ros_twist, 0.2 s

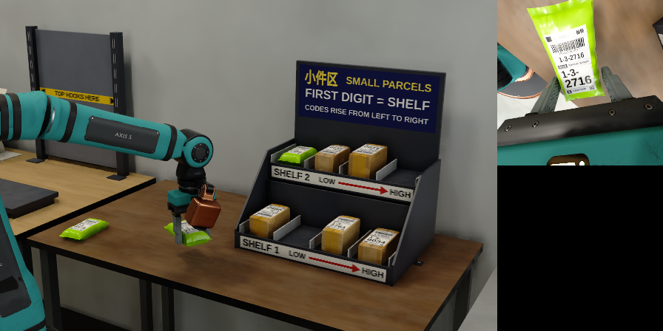R 440 -109 79, 0 0 -100, 95 -32 0, 68. Camera -677 -1233 734, 73 62 -29, 65 -76 0

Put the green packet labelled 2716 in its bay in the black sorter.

twist: {linear: {x: 0.175, y: -0.166, z: 0.115}, angular: {x: 0.00, y: 0.00, z: -0.96}}
gripper: {position: 0.058}
